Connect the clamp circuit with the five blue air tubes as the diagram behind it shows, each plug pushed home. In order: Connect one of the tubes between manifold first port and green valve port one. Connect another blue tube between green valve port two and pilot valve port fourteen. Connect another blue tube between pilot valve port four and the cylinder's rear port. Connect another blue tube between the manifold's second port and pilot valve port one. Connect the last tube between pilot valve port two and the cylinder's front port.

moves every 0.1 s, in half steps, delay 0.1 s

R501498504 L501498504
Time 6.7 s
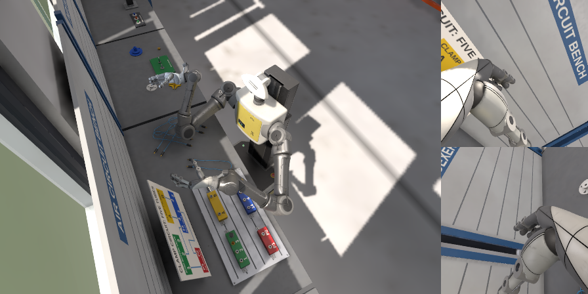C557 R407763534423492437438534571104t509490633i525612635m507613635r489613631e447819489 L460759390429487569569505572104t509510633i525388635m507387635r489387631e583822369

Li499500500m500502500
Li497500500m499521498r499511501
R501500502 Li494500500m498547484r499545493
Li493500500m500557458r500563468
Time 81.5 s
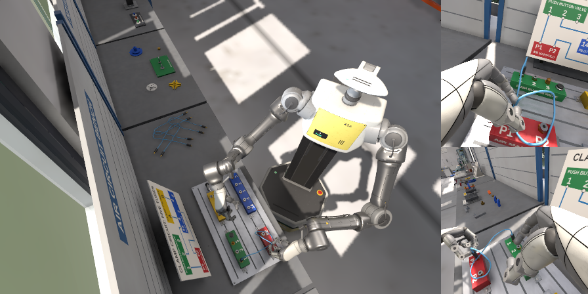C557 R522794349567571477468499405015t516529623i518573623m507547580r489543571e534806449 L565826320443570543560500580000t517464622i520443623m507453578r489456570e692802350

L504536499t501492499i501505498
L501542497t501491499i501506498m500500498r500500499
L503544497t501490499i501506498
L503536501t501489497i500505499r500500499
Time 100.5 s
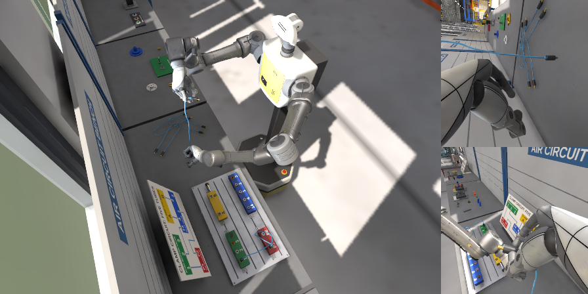C557 R472712453550584480463499407001t518539622i519563623m507548568r489547560e468736545 L456802424431571485522500402014t516471622i518427624m507453580r489457571e567717391

Rt500512495
Rt500512495
Rt500512495
Rt500512495
R502500506t500512495
R502504506t500512495
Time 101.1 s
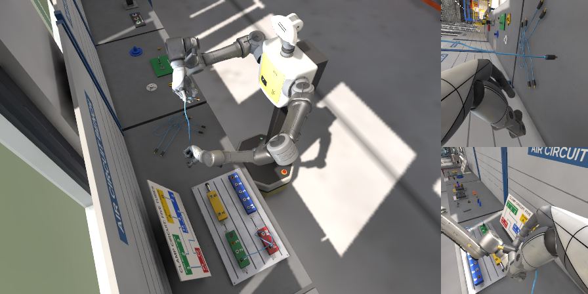C557 R472712453550584480463499407001t518539622i519563623m507548568r489547560e468736545 L456802424431571485522500402014t516471622i518427624m507453580r489457571e567717391

R503512507t500512495
R506526510t500512495
R510538515t500512495
R513546517t500512495
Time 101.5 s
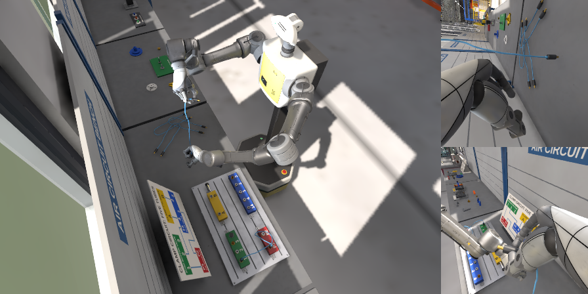C557 R473715454550584480463499407001t518539622i519563623m507548568r489547560e467739546 L456802424431571485522500402014t516471622i518427624m507453580r489457571e567717391

R514552518t500512495
R514554518t500512495
R514554520501498497500t500512495
R518552523t500512495
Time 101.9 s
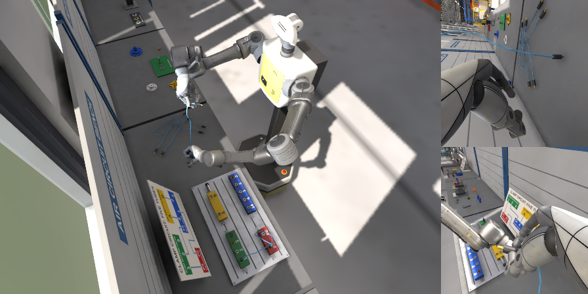C557 R475727457550584479463499407001t518539622i519563623m507548568r489547560e468752551 L456802424431571485522500402014t516471622i518427624m507453580r489457571e567717391

R522552530t500512495
R526552539500496500500t500512495
R529556549500490500500t500512495i502488494e511564534
R532566556500484500500t501515493i503485492
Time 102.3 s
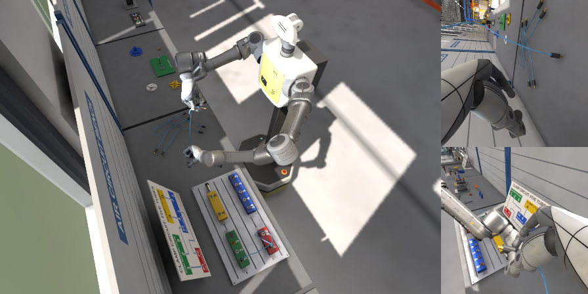C557 R480738463551584481465500406001t518539622i519563623m507548568r489547560e469764558 L456802424431571485522500402014t516471622i518427624m507453580r489457571e567717391

R535574562500478500500t501518492i503483491
R533578564500474500500t501521491i504480489
R533580564502474499500t502523489i505478487
R533584564502474499500t502526487i505476485
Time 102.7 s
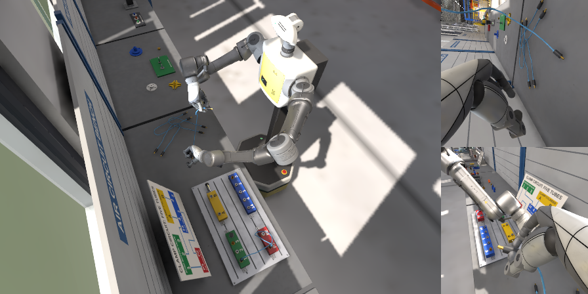C557 R487754475553584488480499402000t518539622i519562623m507548568r489547560e473778569 L456802424431571485522500402014t516471622i518427624m507453580r489457571e567717391

R531584565500472500500t502527486
R531584565500472500500t502527486e533562552
R529584564502472499500t502526486e537558550
R529586564502474499500t503526486e537552552
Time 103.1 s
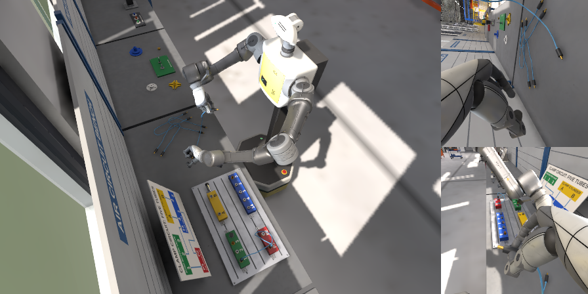C557 R494772489554584498498499400000t518539622i519562623m507548568r489547560e480791580 L456802424431571485522500402014t516471622i518427624m507453580r489457571e567717391

R528586562500474500500t503526486e536546555
R531586563500474500500t502524488i504478487e537544552 L502500506
R528586562502472499500t503526487i505476485e538538550 L503502514500496500500
R527586560502472499500t503526486e530526557 L508508531500488500500
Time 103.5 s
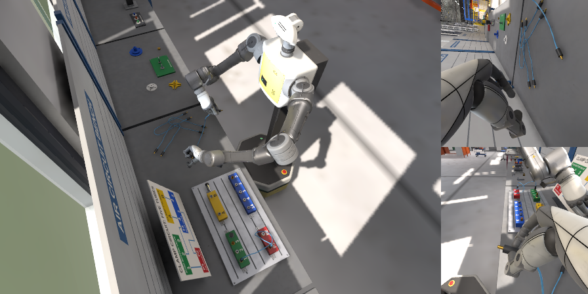C557 R500790502554584508516499401000t518539622i519562623m507548568r489547560e488801592 L456802424431571484522500402014t516471622i518427624m507453580r489457571e568719390

R528580556500476500500t503527486e516506564 L514512553500482500500e537614479
R522568547501480502500t503527486e511502556 L522518573500472500500e539654489
R517552538501484502500t502527486 L523520588498464501500e524666508
R513536527500488500500t502525487i505477486 L525530604499458503500
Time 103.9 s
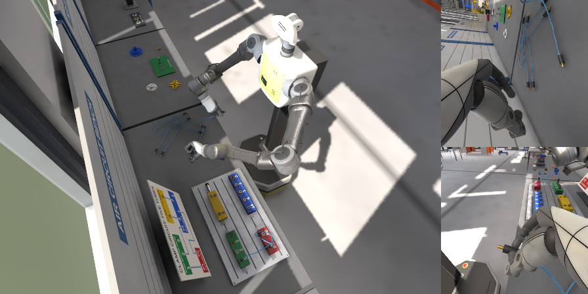C557 R505806513552584517532499405000t518539622i519562623m507548568r489547560e492803603 L460805436435572474537500407014t516471622i518427624m507453580r489457571e575746388

R509524518500492500500t502520490i504482490m500501499r500500499 L526536617499452503500
R504510509t501514494i503487494m500501498r500501498 L525544619499450503500
Rt501512495i502490495m500500499r500500499 L520550612499454503500
R501498502t501512495 L516554592499464503500
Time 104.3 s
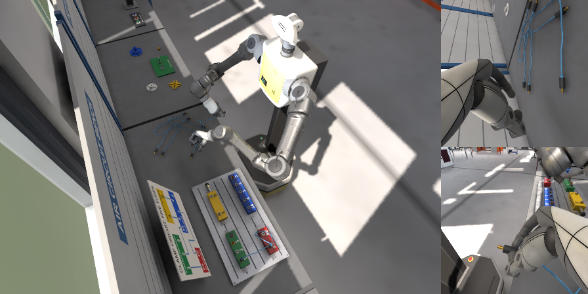C557 R506810516551584520537499407001t518539622i520563623m507549566r489547559e494804605 L465814457447571454565499424014t516471622i518427624m507453580r489457571e568778402

Rt501512495m500500501r500500501 L512552570499474503500
Rt501512495m500500501r500500501 L508542544500486500500
Rt501512495 L505528524500494500500
Rt501512495 L501514508
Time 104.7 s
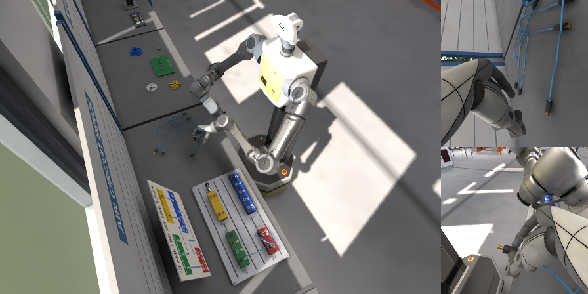C557 R506810516551584520537500407001t518539622i519563623m507549567r489547560e494803605 L467823469455571446577500436014t516471622i518427624m507453580r489457571e565790414

Rt501512495
Rt501512495
Rt501512495 L503498501
Rt501512495
Rt501512495
Rt501512495
R504500499t501512495 L502498499
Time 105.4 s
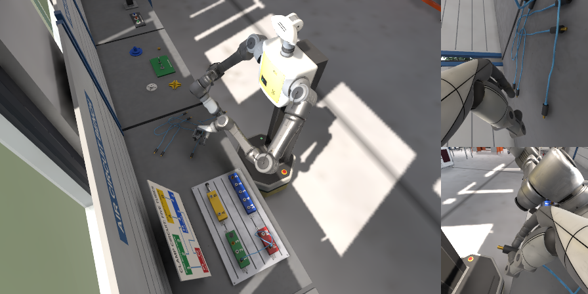C557 R506810516551584520537499407001t518539622i519563623m507549567r489547560e494804605 L467825469455571446577500436014t516471622i518427624m507453580r489457571e565791414

Rt501512495
Rt501512495 L502498499
Rt501512495
Rt501512495
R497500503500502500500t501512495 L502496499
R485506510500506500500t501512495 L500490500
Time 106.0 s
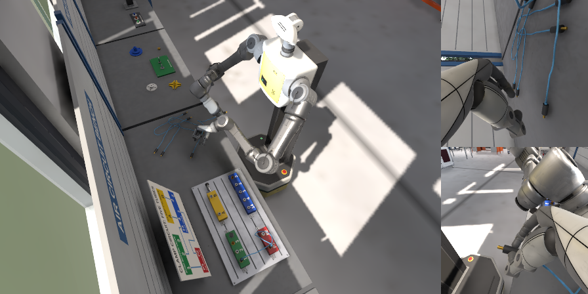C557 R506810516551584519537499407001t518539622i519563623m507549567r489547560e494804605 L467825469455571446577500436014t516471622i518427624m507453580r489457571e565791414

R465514520500516500500t501512495 L492488501500496500500e482490505
R441526531500526500500t501512495 L484490504500486500500
R428532541500532500500t501512495 L475502503500474500500
R426534541500532500500t501514494i502488494 L470518501498460501500
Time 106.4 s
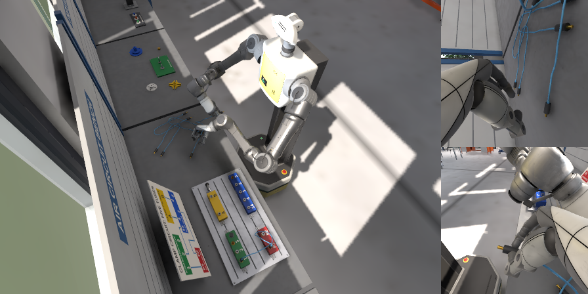C557 R499813519553584514527500404001t518539622i519563623m507549567r489547560e496803610 L465823469457571444580500440014t516471622i518427624m507453580r489457571e562790415

R436528535500526500500t501516493i503485493 L473534497498456501500
R457518523501518502500t502519491i504482490 L479542495498460501500
R480508510501510502500t501519492i503483491 L486542491500470500500
R496502501t501513494i502488494 L494534490501484502500
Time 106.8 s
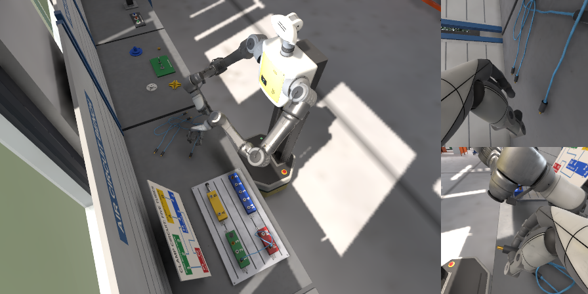C557 R485820526555584503507499400000t518539622i519563623m507549567r489547560e500803619 L460830468477571433594499466014t516471622i518427624m507453580r489457571e555798431

Rt501512495i502490495 L499520492e498502505
Rt501512495 L502508495
Rt501512495i502489495 L501500497500500500500
Rt501512495
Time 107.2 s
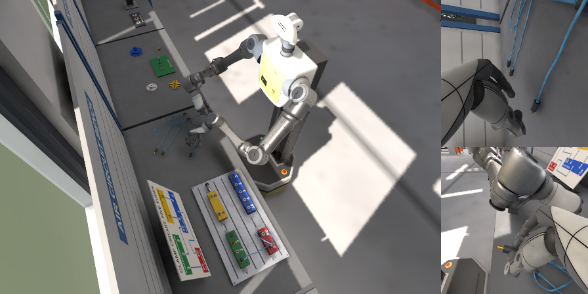C557 R485820526555584503506500400001t518539622i519563623m507549567r489547560e500803619 L459834467479571432596500471014t516471622i518427624m507453580r489457571e555798431

Rt501512495
Rt501512495 L502502499
Rt501512495 L500508496
Rt501512495 L498520488
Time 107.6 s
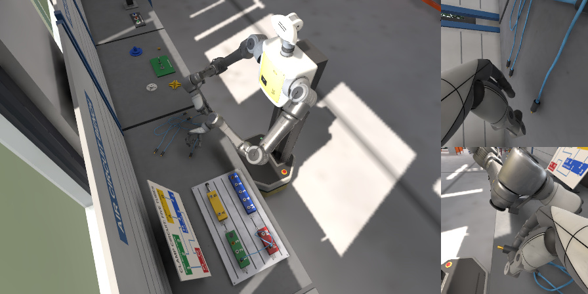C557 R485820526555584503506500400001t518539622i519563623m507549567r489547560e500803619 L459835467480571432596500471014t516471622i518427624m507453580r489457571e555799431

R502498499t501512495 L493534481
Rt501512495 L491544478
Rt501512495 L492544479
Rt501512495 L496536484
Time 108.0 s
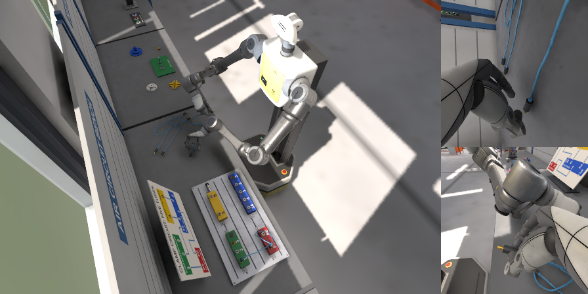C557 R485820526555584503507500400001t518539622i519563623m507549567r489547560e500803619 L457843463480571432596499471014t516471622i518427624m507453580r489457571e557800432

Rt501512495 L498528488
Rt501512495 L499520492
Rt501512495 L500514494
Rt501512495 L501508497
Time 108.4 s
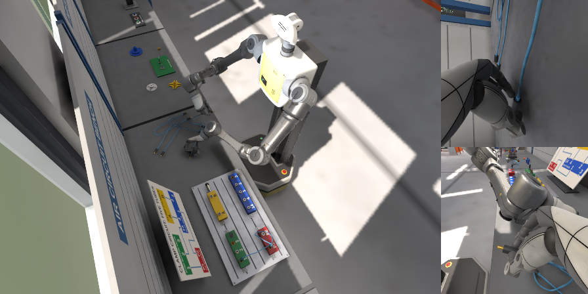C557 R485820526555584503507500400001t518539622i519563623m507549567r489547560e500803619 L456848461480571432596500471014t516471622i518427623m507453580r489457571e557801432

Rt500512495
Rt500512495 L502504499500500500500i500500501
Rt500512495
Rt500512495
Rt500512495 Lt500498501i500502501
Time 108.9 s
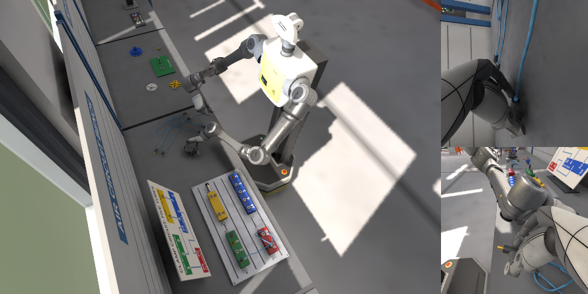C557 R485820526555584503507500400001t518539622i519563623m507549567r489547560e500803619 L456849461479570432596501470013t516470622i518429623m507453580r489457571e558801433

Rt500512495 Lt501496501i501504501
Rt500512495 Lt501495500
Rt500512495 L503504497t501494500i501505500
Rt500512495 Lt501494500i501506500
Rt500512495 Lt501495500
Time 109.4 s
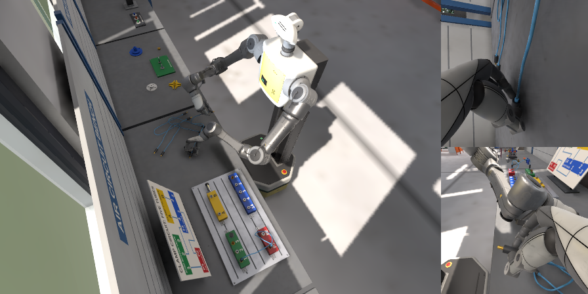C557 R485820526555584503507499400001t518539622i519563623m507549567r489547560e500803619 L455848461479571432595501470006t517464623i518431624m507453580r489457571e557801433

Rt500512495 Lt501494500i501506500
Rt500512495 Lt501494500i501506500
Rt500512495 Lt500499500i500504499
Rt500512495 Lt501491496i502511495m500500499r500499499
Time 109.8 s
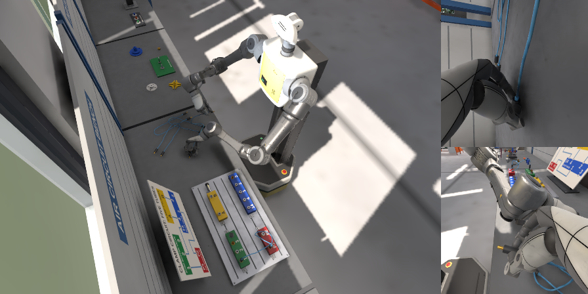C557 R485820526555584503507499400001t518539622i519563623m507549567r489547560e500803619 L455848461479571432595501470001t518460623i518433625m507453580r489457571e557801433

Rt500512495 Lt502480490i504521488m500500497r500500497
Rt500512495 Lt503472485i506528482m500500496r500500497
Rt500512495 Lt503473486i503527484r500500497
R500496500t500512495 L506508500t503473487i501526485m500500497r500500497
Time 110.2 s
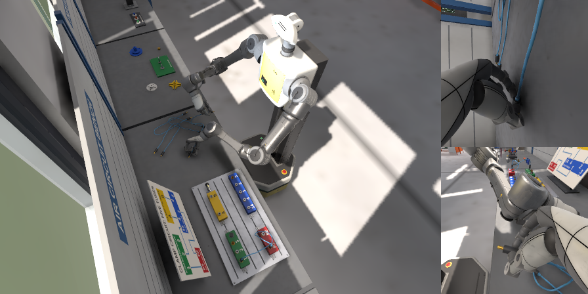C557 R485820526555584503507500400001t518539622i519563623m507549567r489547560e500803619 L455848461479571433596501470000t518460622i520435623m507453576r489457568e557801433

R494490496t500512495 L505496496t504472486m500500497r500500497
R484482493500500504500t500512495 L503478497504500499500t504472486m500500497r500499497e493488488
R472474487499498513500t500512495 L502456499511498496500t504474486i505524485m500500497r500499497e489480483
R456464485499496524500t500512495 L500432504523496493500t503479490i504519490m500500497r500499497e488474479
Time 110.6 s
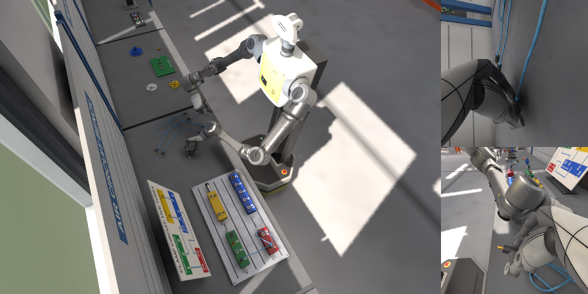C557 R481817525551586503507499400001t518539622i519563623m507549567r489547560e497801618 L456844461480573435596500471000t518460622i519435623m507453572r489456564e557800430

R445458480497494537500t500512495 L499420509537494490500t502484493i502514493m500500497r500499497e488472479
R436456478494492552500t500512495 L497412510551490487500t502482492i503516492m500499497r500499497e487470477
R435456476491490561500t500514494i502488494 L498412511561488485500t503480490i504518490r500499498
R433458477489488566500t501516493i503485493e476480483 L497412514565488486500t503477489i504521489m500499499r500498499
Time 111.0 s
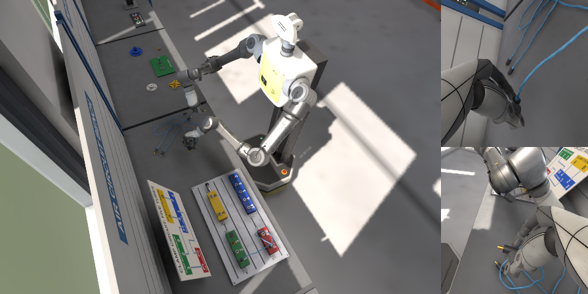C557 R469810521526597502512499401001t518539622i519563623m507549567r489547560e491796615 L455831464489589457597500476000t518460622i519435623m507453569r489455561e555795427

R433462477487488567500t501519491i503483490 L496416517567488485500t503475487i503523486m500499499
R431466477485488568500t502522490i504480489 L495420519568488487500t504473486i502526484
R432468479485488568500t502524488i500478487 L496424523567490489500t504473486i503526484
R432470479484490569500t503527486i498477486 L497426527567488491500t504473485
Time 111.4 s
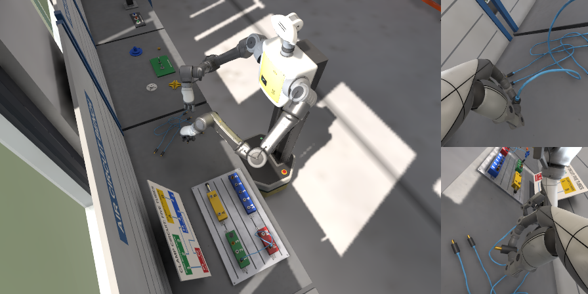C557 R450802516474596493522499402000t518539622i521562623m507549567r489547560e487793614 L454813470501600508599500485000t518460622i518435623m507452567r489453560e553791424

R430470480481490567500t503527486i503476485 L498430529567488491500t504472485
R430472480480488565500t503527486 L497434531568488493500t504472485
R433476481480490564500t503527485i505477485e524528501 L497440531562490495500t504472485
R440480483481490557500t503527485e528532500 L498450529554490496500t504472485
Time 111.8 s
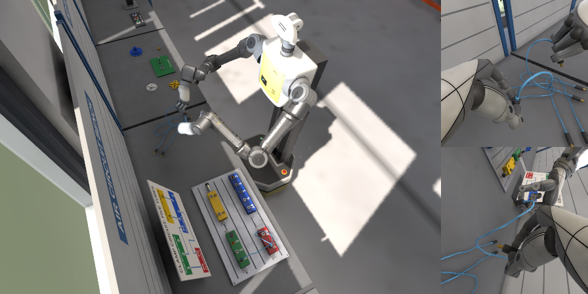C557 R433795511435573478530498405000t518539622i519562623m507549567r489547560e490796615 L453798478504585553600500493000t518460622i519435623m507452567r489453560e554794427

R450486487484492547500t503527485e523526500 L500462522542492497500t504472485
R467490491487496533500t503527485 L499474515528496500500t504472485
R483496496493498520500t503527485 L501488508515498501500t504472485
R495496498t503526487i504478487 Lt504472485
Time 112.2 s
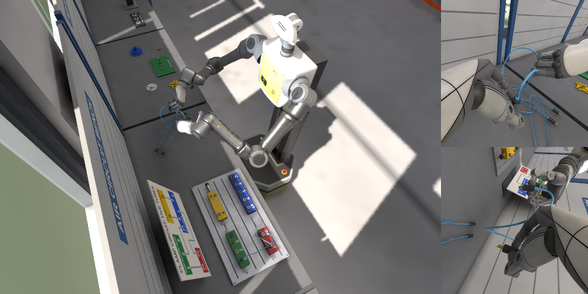C557 R425792509421553470534498406000t518539622i519562623m507549567r489547560e493799615 L453792483503571570600499496000t518460622i519435623m507452567r489453560e554797430

R500498500499500503500t502520490i503483491m500500499 Lt504472485i505525485
Rt502515493i502488494r500501499 Lt504472485
Rt501512494i500490495r500500499 Lt504472485
Rt502512494 Lt505472485
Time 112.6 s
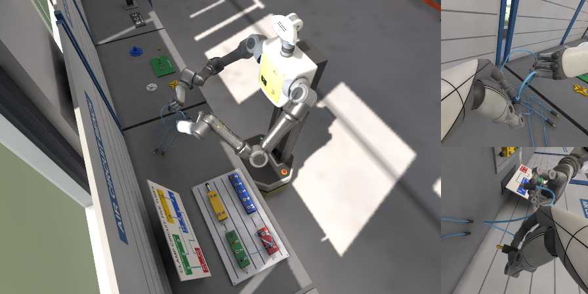C557 R424792509420552470534498406001t518539622i520562623m507549566r489548559e494800615 L453792483503571571600499497000t518459622i519435624m507452567r489453560e555797430

Rt501513494m500500501r500499501 Lt504472485
Lt504472485
Lt504472485
Lt505472485
